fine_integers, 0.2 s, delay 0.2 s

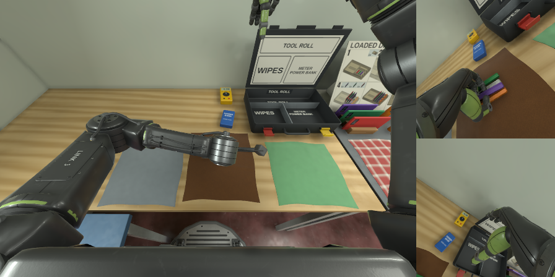R 599 -139 371, 0 0 -100, 100 0 0, 96, tips 15 -12 123, 21 106 124, 4 106 125, -13 107 122, -28 104 102. L 400 -54 11, 1 0 -100, -100 2 -1, 3, tips 17 -34 106, 19 -58 108, 7 -44 64, -10 -42 57, -22 -41 52. Base. Head 0 52. Camera 98 -1 503, 61 0 -79, 0 -100 0
59884,-13897,37090,-22203,-22202,24,9600,1496,-1204,12306,2110,10564,12424,395,10632,12533,-1254,10667,12163,-2814,10435,10223,40037,-5428,1095,-21940,22345,-130,263,1725,-3373,10590,1893,-5823,10830,664,-4448,6401,-979,-4241,5701,-2182,-4131,5232,0,0,0,19,9093

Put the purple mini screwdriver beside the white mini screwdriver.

59883,-13913,37090,-22202,-22198,20,9600,1492,-1200,12307,2112,10562,12425,393,10631,12533,-1256,10666,12164,-2816,10434,10224,40234,-5391,1204,-21934,22345,-131,20,1747,-3761,10397,1957,-5371,10632,664,-4450,6392,-988,-4211,5714,-2111,-4048,5231,-7,1,2,23,9092
